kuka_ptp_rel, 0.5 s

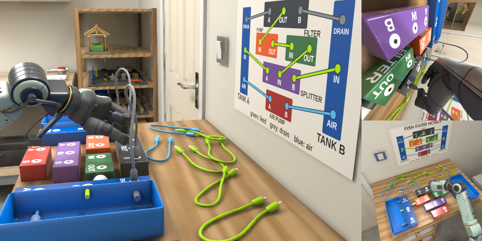R joints 7 0 125 31 -70 -105, 621 29 98, 83 -23 -51, 20 97 -12, 6, tips 22 38 129, 24 75 131, 8 53 90, -13 48 80. Torso joints 699. Base. Camera 532 -835 371, 22 94 -25, 97 -23 0

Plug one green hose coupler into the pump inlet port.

PTP_REL {A1 -6.92, A2 1.46, A3 2.91, A4 -13.70, A5 0.10, A6 26.77}
GRIP(6.1)
